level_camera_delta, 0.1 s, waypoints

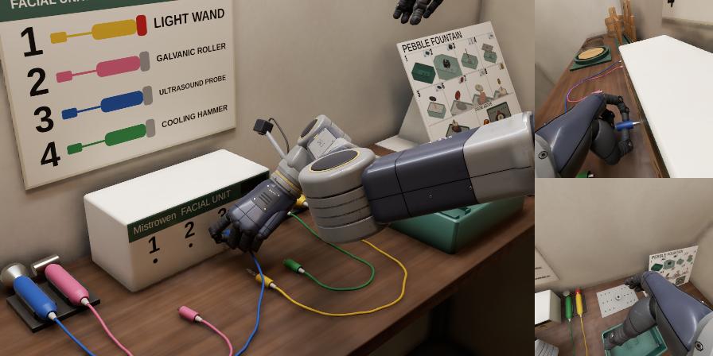R 246 186 1077, -40 91 -11, -1 12 99, 96, tips 15 -12 123, 21 106 124, 4 106 125, -13 107 122, -28 104 102. L -60 540 897, -34 91 25, 63 2 77, 2, tips 18 -33 106, 26 -56 109, 6 -45 62, -10 -43 56, -22 -42 51. Base. Camera 572, 0 42 91, 100 0 0

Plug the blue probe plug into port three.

R499501501 L495498511508496493498t502488493i495516489m500501501r500500500l501501501 B501499499
